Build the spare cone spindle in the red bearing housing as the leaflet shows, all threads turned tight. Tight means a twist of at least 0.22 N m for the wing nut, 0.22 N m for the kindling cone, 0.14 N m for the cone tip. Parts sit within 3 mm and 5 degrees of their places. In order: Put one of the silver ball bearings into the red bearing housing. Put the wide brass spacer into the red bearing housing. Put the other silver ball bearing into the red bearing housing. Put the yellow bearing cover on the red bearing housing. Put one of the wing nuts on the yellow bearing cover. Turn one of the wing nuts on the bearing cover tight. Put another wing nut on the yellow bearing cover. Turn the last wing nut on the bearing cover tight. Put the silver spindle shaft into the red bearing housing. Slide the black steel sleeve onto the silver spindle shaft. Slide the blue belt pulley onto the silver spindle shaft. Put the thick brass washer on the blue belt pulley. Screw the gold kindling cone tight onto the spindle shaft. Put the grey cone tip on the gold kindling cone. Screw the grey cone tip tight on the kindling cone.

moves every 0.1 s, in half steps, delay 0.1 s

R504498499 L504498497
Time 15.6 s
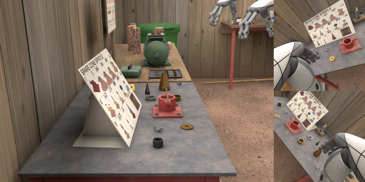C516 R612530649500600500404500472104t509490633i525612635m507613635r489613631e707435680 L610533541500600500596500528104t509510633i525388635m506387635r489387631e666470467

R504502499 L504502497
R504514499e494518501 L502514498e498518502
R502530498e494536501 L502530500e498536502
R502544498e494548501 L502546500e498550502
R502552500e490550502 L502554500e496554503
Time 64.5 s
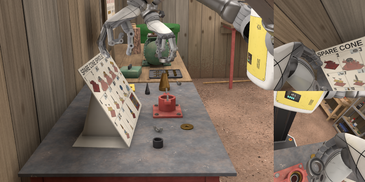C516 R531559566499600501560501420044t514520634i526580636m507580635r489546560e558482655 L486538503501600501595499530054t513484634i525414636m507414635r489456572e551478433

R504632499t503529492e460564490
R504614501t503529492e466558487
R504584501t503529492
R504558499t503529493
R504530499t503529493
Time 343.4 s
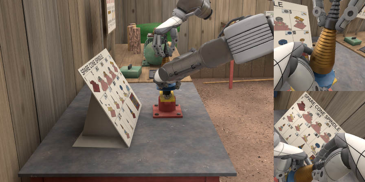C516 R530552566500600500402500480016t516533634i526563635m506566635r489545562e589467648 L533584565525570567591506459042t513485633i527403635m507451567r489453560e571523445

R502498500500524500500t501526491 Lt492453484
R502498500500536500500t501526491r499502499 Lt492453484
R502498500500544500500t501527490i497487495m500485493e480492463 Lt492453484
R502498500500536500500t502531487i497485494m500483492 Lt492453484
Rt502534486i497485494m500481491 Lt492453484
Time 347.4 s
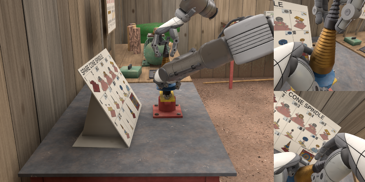C516 R530552566500600501401500515032t515526634i526575636m507575635r489544571e584466638 L533584565525569567591506459042t513485633i527403635m507451567r489453560e571523445

R503498506498384500500e543502566 Lt492453484
R502498502498394500500 Lt492453484
R502496500498410500500e518462501 Lt492453484
R502498498498420498500e506426452 Lt492453484
R500496500496436501500 Lt492453484
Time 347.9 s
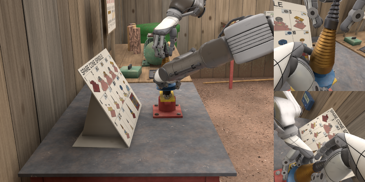C516 R531553567501600501432502427032t515526634i526575636m507575635r489544571e593459648 L533584565525570567591506459042t513485633i527403635m507451567r489453560e571523444

R494492501496452503500 Lt492453484
R498496500500462502500e489510494 Lt492453484
R506500497502462500500 Lt492453484
R506502501502462500500 Lt492453484
R505500503500462500500 Lt492453484
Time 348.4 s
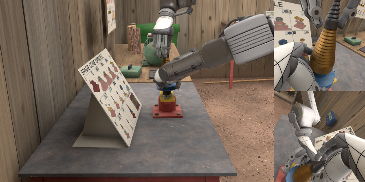C516 R530552566500600500460500408032t515526634i526575636m507575635r489544571e592457645 L533584565525569567591506459042t513486633i527404635m507451567r489453560e571523445

R504498499500470500500 Lt492453484
R504498499500484498500 Lt492453484
Lt492453484
R504498499500500500500 Lt492453484
Lt492453484
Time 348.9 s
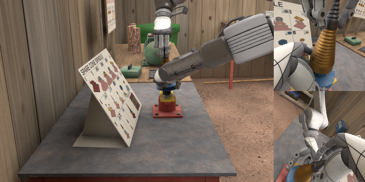C516 R530552567500600500476500403032t515526634i526575636m507575635r489544571e590468650 L533584565525570567591506459042t513485633i527403635m507451567r489453560e571523445

R502498500 Lt492453484
Lt492453484
Lt492453484
Rt500501500i500497500m500498500 Lt492453484
Rt501504500i500494500m500495500 Lt492453484
R502498500m500495500 Lt492453484
Rt501504500i500494500m500495500 Lt492453484
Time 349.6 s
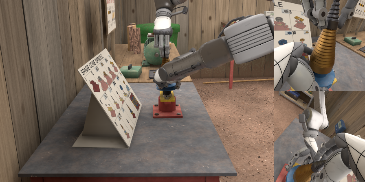C516 R530552567500600500476500403029t515527634i526572636m507573635r489544571e590468650 L533584565525570567591506459042t513485633i527403635m507451567r489453560e571523445

Rt501503500i500494500m500495500 Lt492453484
Rt500503501i500494500m500495500 Lt492453484
Rt500499500i499499499m500495500 Lt492453484
Rm500495500 Lt492453484
Rt501509497i499493498m500497498 Lt492453484
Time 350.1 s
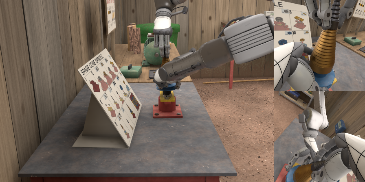C516 R530552567500600500476500403020t515530635i526566636m507566636r489544571e590468650 L533584565525570567591506459042t513485633i527403635m507451567r489453560e571523445

Rt502523494i498487497m499492496r500500498 Lt492453484
Rt502523494r500500497 Lt492453484
Rt502525492i498487495m499490495r500500497 Lt492453484
Rt502525491i497484494m500490495r500500497 Lt492453484
Rt502524491r500500497 Lt492453484
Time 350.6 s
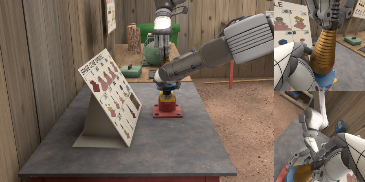C516 R530552567500600500476500403016t516533634i526566636m506564635r489544568e590468650 L533584565525570567591506459042t513485633i527403635m507451567r489453560e571523445

Rt502524492r500500497 Lt492453484
Rt502524492r500501497 Lt492453484
Rt502524492r500501497 Lt492453484
Rt502525491m500491496r500501497 Lt492453484
Rt502525491r500501497 Lt492453484
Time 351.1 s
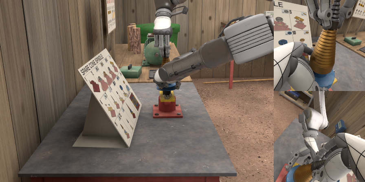C516 R530552567500600500476500403015t516533634i526565636m506563634r489545563e590468650 L533584565525569567591506459042t513486633i527403635m507451567r489453560e571523445

Rt502525491 Lt492453484
Rt502525492r500501499 Lt492453484
Rt502525492 Lt492453484
Rt501525492 Lt492453484
Rt501525491 Lt492453484
Rt501525491 Lt492453484
Rt501525491 Lt492453484
Rt501524491 Lt492453484
Rt501524491 Lt492453484
Rt501524491 Lt492453484
R502498500500506500500t501524491e497492492 Lt492453484
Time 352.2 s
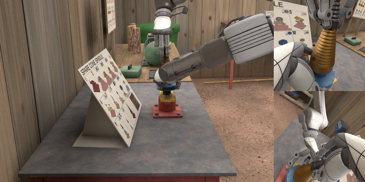C516 R530552567500600500476500403015t516533634i526565636m507564635r489546561e590468650 L533584565525569567591507459042t513486633i527404635m507451567r489453560e571523445

R502500500500524500500t501524491e503464481 Lt492453484
R502500500500538500500t501524492 Lt492453484
R504500499500544500500t501527490i497483494m499490495 Lt492452484
R500498500500542502500t502531488i496481493m499489495 Lt492453484
R502498502500530502500t503534486i495480492m499488495e504422426 Lt492452484
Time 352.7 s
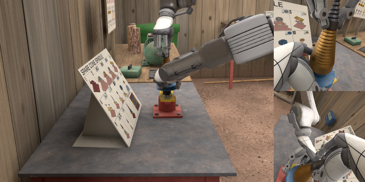C516 R530552567500600500449500414014t516533634i528565636m506561633r489546561e593451640 L533584565525570567591507459042t513486633i527404635m507451567r489453560e571523444

Rt502534486i494479492m500491496e500466462 Lt492452484
R504498501t502533486i495478491 Lt492453484
Rt502534485m500493496 Lt492453484
Rt502533485i495477490 Lt492452484
Rt502533486 Lt492452484
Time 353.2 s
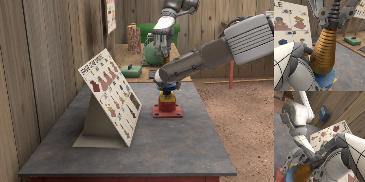C516 R530552567500600500445500417012t516535634i529566636m506559633r489546561e594446636 L533585565525570567591507459042t513486633i527404635m507451567r489453560e571523444

Rt502532486 Lt492452484
Rt501523492i495483494m500495498 Lt492452484
Rt500507498i499495499m500499500 Lt492452484
Rt500500499i501500500m500501500 Lt492452484
Rt500500499i501501500 Lt492452484
Rt500500499m500501500 Lt492452484
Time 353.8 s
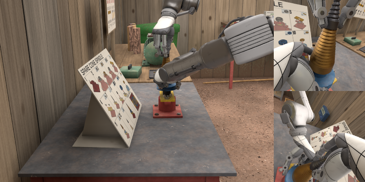C516 R530552567500600500445500417015t516532634i529567637m506560634r489546561e594446636 L533585565525569567591507459042t513486633i527404635m507451567r489453560e571523444

Ri500501500m500501500 Lt492452484
Rt500498500i500503500m500504500 Lt492452484
Rt499494500i498508499m500511500r500499503 Lt492452484
Rt499493501i498506499m501513501r500498506 Lt492452484
Rt499496501i498503499m501509502r500497507 Lt492453484
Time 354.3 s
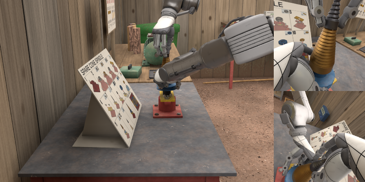C516 R530551567500600500445500417026t515528633i528573636m506568633r489545562e594446636 L533584565525569567591506459042t513485633i527403635m507451567r489453560e571523444

Rt500500501m501503502r500499506 Lt492453484
Rt500503500i499499500m500500501r500500505 Lt492453484
Ri499499500r500500503 Lt492453484
Rr500500502 Lt492453484
Lt492453484
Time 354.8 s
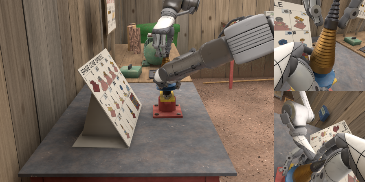C516 R530552567500600500445500417030t515528634i526574636m507574636r489543571e594446636 L533584565525570567591506459042t513486633i527404635m507451567r489453560e571523445

Lt492453484
Lt492453484
R506502499e495502493 Lt492453484
R508502499e494500491 Lt492453484
R508502497 Lt492453484
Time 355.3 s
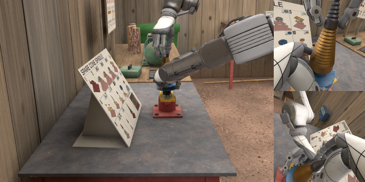C516 R530552567500600500445500417029t515528634i526574636m507574636r489544571e594445635 L533584565525570567591506459042t513486633i527404635m507451567r489453560e571523445

Lt492453484
Lt492453484
Lt492453484
Lt492453484
Lt492453484
Lt492453484
Rt500502500i500497500m500497500 Lt492453484
Rt501504500i500494500m500495500e496508499 Lt492453484
R508500497m500495500 Lt492453484
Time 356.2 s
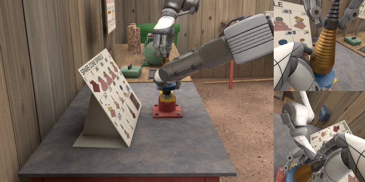C516 R530552567500600500445500417029t515528634i526573636m507573635r489544571e594446635 L533584565525570567591506459042t513486633i527404635m507451567r489453560e571523445

Rt501504500i500494500m500494500 Lt492453484
R506500499500500500500t501504500 Lt492453484
Rt500504499i499497499m500498499 Lt492453484
Rt502523492i498489496m499490495r500500498 Lt492453484
Rt505538483i497481492m499482491r500500497 Lt492453484
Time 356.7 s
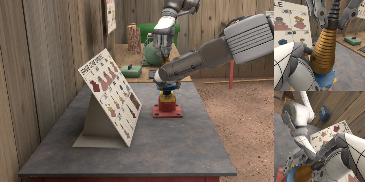C516 R530552567500600500445500417017t516533634i525566635m507566635r489544571e594446635 L533584565525569567591506459042t513486633i527403635m507451567r489453560e571523445

Rt506544477i496477490m499479489r500500497 Lt492453484
R506500497t505543478m499479489r500500497 Lt492453484
Rt505543478i496476490m499478489r500500497 Lt492453484
Rt505540480i497476490m500480490r500500497 Lt492453484
Rt504537482i496478491m504488494r500500497 Lt492452484
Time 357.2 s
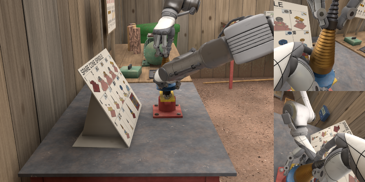C516 R530552567500600500445500417010t516536633i528566636m502559633r489544566e594446635 L533584565525569567591506459042t513486633i527404635m507451567r489453560e571523444

Rt502531487i494481493m504493497r500501497 Lt492453484
Rt501524491i498482494m502495498r500501497 Lt492452484
Rt500519493i498484495m502497499r500501497 Lt492452484
Rt499514495i497487495m502499499r500501498 Lt492452484
Rt499511497i497489497m502501500r500501498 Lt492452484
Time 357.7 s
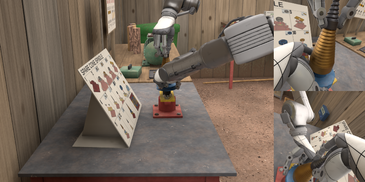C516 R530552567500600500444500417014t516535633i527569636m505562634r489545561e594446635 L533584565525569567591506459042t513486633i527404635m507452567r489453560e571523444

Rt498510497r500502499 Lt492452484
Rt499515495i497485495m501498499 Lt492452484
Rt500516495i497486495m500497499 Lt492452484
Rt500506499i499495499m500499500r500499500 Lt492452484
Rt500499500i500501500m500501500 Lt492452484
Ri500502500 Lt492452484
Rm500502500 Lt492452484
Rt500500499i500502500m500502500 Lt492452484
Rt500498500i500503500m500503500 Lt492452484
Rt499496500i500504500m500505500 Lt492452484
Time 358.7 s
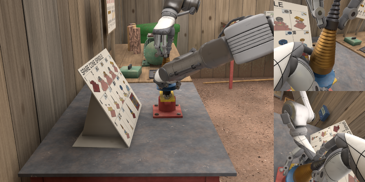C516 R530552567500600500445500417021t515531634i527571636m506565634r489546560e594446635 L533584565525569567591507459042t513486633i527404635m507452567r489453560e571523444

Rm500505500 Lt492452484
Rt500498500i500502500r500500501 Lt492453484
Rt500501500i499500500m501503501r500498505 Lt492453484
Rt500501500m501502501r500497507 Lt492453484
Ri499499499m501502501r500498507 Lt492453484
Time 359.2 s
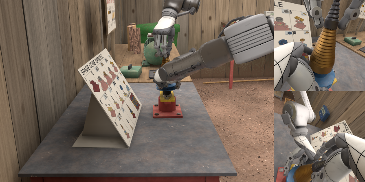C516 R530552567500600500445500417027t515529634i527574636m506570634r489545563e594446635 L533584565525569567591506459042t513486633i527404635m507451567r489453560e571523445

Ri499499499r500500506 Lt492453484
Lt492453484
Ri500499500r500500503 Lt492453484
Re495510505 Lt492453484
Re494514511 Lt492453484
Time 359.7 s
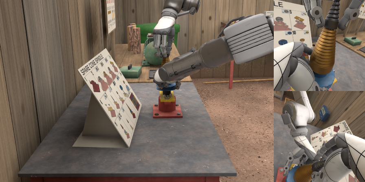C516 R530552567500600500445500417027t515529634i526572635m507572635r489543571e594446635 L533584565525569567591506459042t513486633i527403635m507451567r489453560e571523445

R506500499 Lt492453484
Lt492452484
R506500497 Lt492453484
Lt492453484
Lt492453484
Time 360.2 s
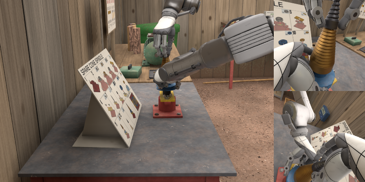C516 R531552566500600500445500417026t515529634i526572635m507572635r489543571e593447637 L533584565525569567591506459042t513486633i527404635m507451567r489453560e571523445

Rt500502500i500497500m500497500 Lt492453484
Rt501504500i500495500m500495500 Lt492453484
Lt492453484
Rt501503500i500495500m500495500 Lt492453484
Rt500498500i500495500m500499500 Lt492452484
Ri500495500 Lt492452484
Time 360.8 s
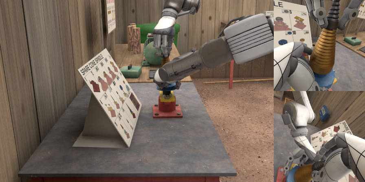C516 R531552566500600500445500417020t515531634i526567635m507568635r489543571e593447637 L533584565525569567591506459042t513486633i527404635m507451567r489453560e571523445

Rt501512497i499495498m500495497r500500499 Lt492453484
Rt503527491i498491496m499488495r500500497 Lt492453484
Rt503529491i497490496m499488495 Lt492453484
Rt503526491i497488496m499488495r500500497 Lt492452484
Rt502525491r500500497 Lt492453484
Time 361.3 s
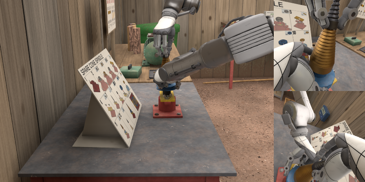C516 R531552566500600500445500417016t516534634i526565635m506566635r489543569e593447637 L533584565525570567591506459042t513486633i527403635m507451567r489453560e571523445

Rt503528489i498485494m500486494r500500497 Lt492453484
Rt503531487i497484494m500484493r500500497 Lt492453484
Rt504535485i497482493m500482492r500501497 Lt492453484
Rt504535485r500501497 Lt492453484
Rt503535485r500501497 Lt492453484
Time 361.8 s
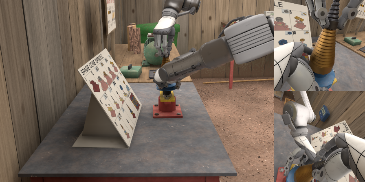C516 R531552566500600500445500417015t516534634i525565635m507566635r489544564e594447637 L533584565525569567591506459042t513486633i527404635m507451567r489453560e571523445

Rt504535484 Lt492453484
Rt504535484r500501498 Lt492453484
Rt504535484i496483493 Lt492452484
Rt504534485m498482491r500502499 Lt492453484
Rt504534485 Lt492453484
Rt504534485 Lt492453484
Rt504535485 Lt492453484
Rt504535485 Lt492453484
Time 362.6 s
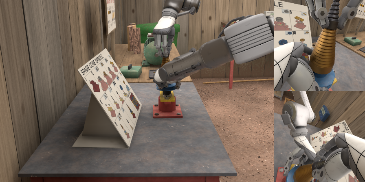C516 R530552566500600500445500417015t516534634i526565635m508566635r489547560e594447638 L533584565525569567591506459042t513486633i527404635m507451567r489453560e571523445

Rt504534485 Lt492453484
R506500499500502500500t504534485 Lt492453484
R506500499500512500500t504535485e498516512 Lt492453484
R506498499500524500500t504535485 Lt492453484
R506496499500530500500t504535485 Lt492452484
R504494501500532500500t504535484 Lt492452484
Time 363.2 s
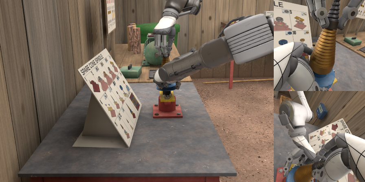C516 R531552566500600500436500423015t516534634i526565635m508566635r489547560e594455645 L533584565525569567591506459042t513486633i527404635m507451567r489453560e571523444

R502492500498530500500t504535484 Lt492452484
R502492498498520500500t504535484 Lt492452484
Rt504535484m497481490 Lt492452484
Rt504535484i497484493 Lt492452484
R504492499500502500500t504535484 Lt492452484
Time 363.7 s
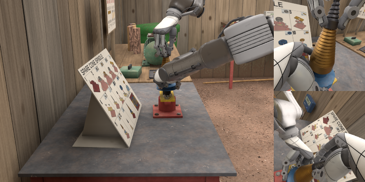C516 R531552566500600500424500435015t516534634i526565635m507566635r489547560e594460649 L533584565525570567591507459042t513486633i527404635m507451567r489453560e571523444

Rt503534485 Lt492452484
Rt503534485m500482491 Lt492452484
Rt503534485 Lt492452484
Rt503534485 Lt492452484
Rt503534485 Lt492452484
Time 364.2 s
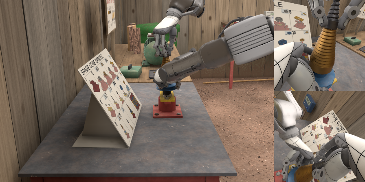C516 R531552566500600500424500435015t516534634i526565635m505566635r489547560e594460649 L533584565526570567591506459042t513486633i527404635m507451567r489453560e571523444

Rt503534485 Lt492452484
R504494499500512500500t503534485 Lt492452484
R504494499500534500500t503534485 Lt492452484
R502494500500542500500t503534485 Lt492452484
R502492500500528502500t503534485 Lt492453484
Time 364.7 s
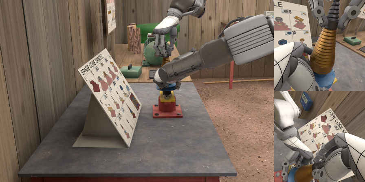C516 R531551566500600500416500446015t516534634i525563635m505567635r489547560e593462650 L533584565526570567591506459042t513485633i527403635m507451567r489453560e571523444

Rt502534485i498487495m500480490 Lt492453484
Rt502534485 Lt492453485
Rt502534485 Lt492453485
Rt502534485m500479489 Lt492453484
Rt502534485 Lt496461490i495549489
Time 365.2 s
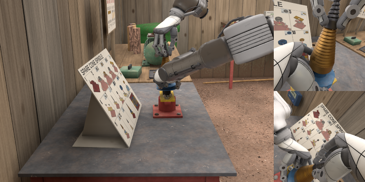C516 R531551566500600500412500452014t516535634i526562634m505567636r489547560e593463650 L533584565526570567591506459042t513485633i527403635m507451567r489453560e571523445

R502500500t502534485 Lt496485498i498519500
R502504500t501534485 Lt500501500i500499500
Rt501534485i497489496 L504498499
Rt501534485 L504496499i500498499
Rt501534485 L502494498t500499500i500498500
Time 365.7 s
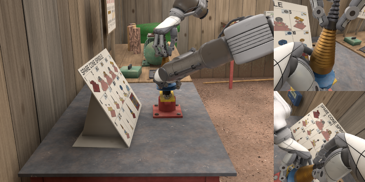C516 R531552566500600500412500452014t516534634i526562634m506567636r489547560e592464650 L533584565525569567591506459045t512488633i527403635m507451567r489453560e571523444

Rt501534485i498488495 L501492496t500502500i501496500
R502502502t501534485 Lt499506500i498494500m500500502r500501503
Rt501534485 Lt498512500i494493501m500501507r500501505
Rt501534485 Lt498512500i492493501m500500508r500501506
Rt501534485i498489496 Lt498511500i493493500r500501506
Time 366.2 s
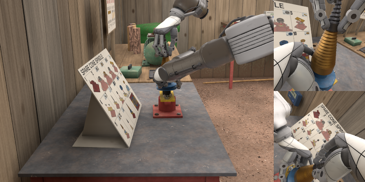C516 R531552566500600500412500452014t516534634i526562634m505567636r489547560e592464650 L533583564525569567591506459054t511494633i525396635m507452570r489454563e571523444

Rt500534485m500479489 Lt499509500i496494499m500501506r500501505
Rt500534485 Lt499508500i498497499m500502506r500502504
Rt500533485 Li498499499m500501506
Rt500534485 L503498504r500501502
Rt500533485
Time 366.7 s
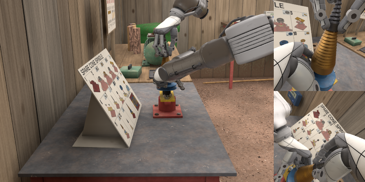C516 R531552566500600500412500452014t516534634i526562634m506567636r489547560e592464650 L533583564525569567591506459071t509509633i517390635m507454580r489456570e571523444

Rt500533485 Lm499499501
Rt500533485 Li500495498
Rt500533485 Li500494498
R504502499t500533485 Lm500500499
R510502496t500533485
R511502494t499533485m500478488 Li500499499
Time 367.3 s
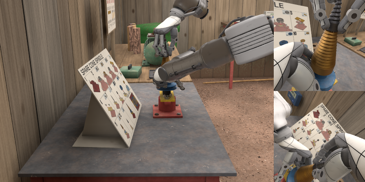C516 R531552566500600500412500452013t516535633i526562634m506567636r489547560e592464650 L533584565525569567591506459073t509509633i516389635m506453582r489456571e571523444

R510502496t499533485 Lm501500499
Rt499533485
Rt500534485i497490496m493478489 Li500497499m501500499
Rt500534485
Rt500534485i497491496m494478488 Lm500500499
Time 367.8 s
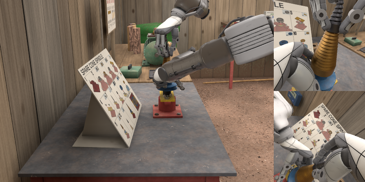C516 R532552565500600500412500453014t516534633i526561634m510568636r489547560e592464650 L533584565526569567591506459071t509509633i517392636m507453581r489456571e571523444

Rt500533485m497477488
Rt499519493i499495498m499487494 L504492497
Rt500502500i501500500m501499500 L500482488m499501499
Rt500498500i501502501m503501500 L494470475
R504498499i500502501m501500500 L488458463
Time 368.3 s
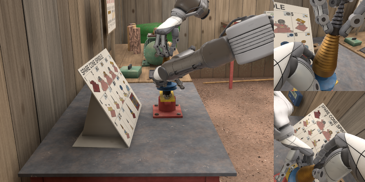C516 R532552565500600500412500452014t516534633i526561634m507569636r489547560e592464650 L532582563525569567591506459071t509509633i516391635m507453580r489456572e572523443

R502486500t500499500i500502500m501500500 L485450456
R502458500t500499500i500502500m501500500 L484446454m500500501
R502424500t499495500i500505500m501503499e524440488 L491448455
R504392499t499492500i500512500m500507499r500498505e538416484 L501452457
R507390519t499493501i500512501 L513460453
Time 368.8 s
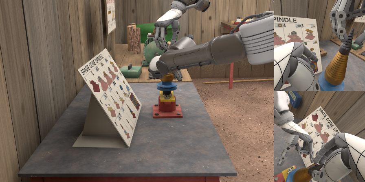C516 R532539566500600500412500453025t515529633i526568635m508573635r489546561e597453649 L528568551525570567591506459071t509509633i516391635m506453580r489456572e578520431

R515416556m499504500r500499506 L519470440
R520452596r500499506 L518480438
R524480620m499499500r500499505e576498569 L516486451
R524496622r500499504e573508565 L512490472
R522502610 L506494489
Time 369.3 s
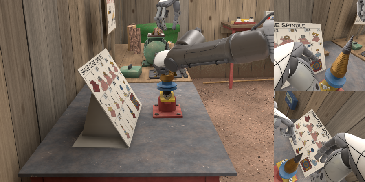C516 R536527588499600500412499453035t514525634i526576635m507577635r489544570e617448663 L532563538525570567591506459071t509509633i516391635m506453580r489456572e585519419

R518506588 L504498497
R514512563
R510516537
R505508515
hold
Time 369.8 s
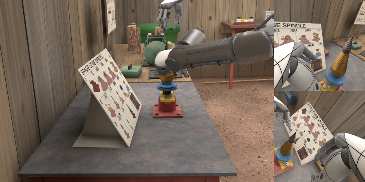C516 R539530603500600500412500453035t514525634i526576635m507576635r489544571e625452671 L532563537525570567591506459071t509509633i516391635m506453580r489456572e586519419

hold
R504498497
L502498500
hold
hold
